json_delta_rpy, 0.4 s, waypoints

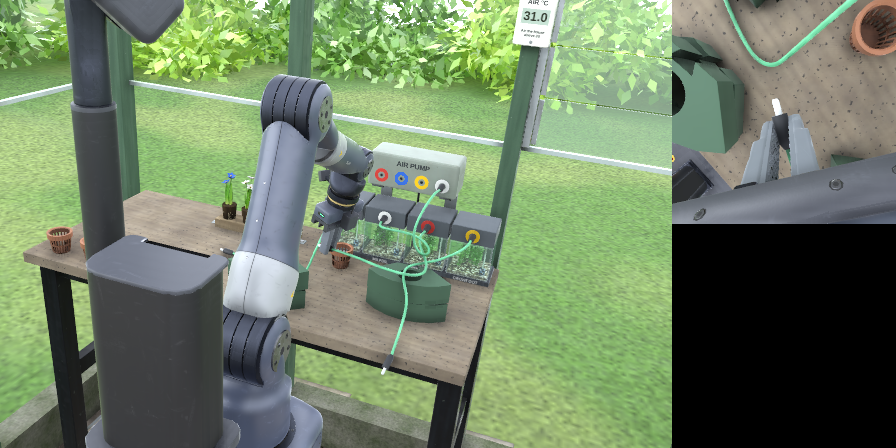R 526 41 121, 10 22 -97, 93 -38 2, 12. Base. Camera -680 -376 746, 87 29 -41, 35 -94 7

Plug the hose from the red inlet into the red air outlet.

{"arm": {"position": {"x": 14.4, "y": 21.8, "z": 58.4}, "rotation": {"roll": 6.8, "pitch": -2.0, "yaw": -23.1}, "grip": 0.00}, "base": {"forward": 0.1, "left": 0.0, "turn_left": 0.0}}
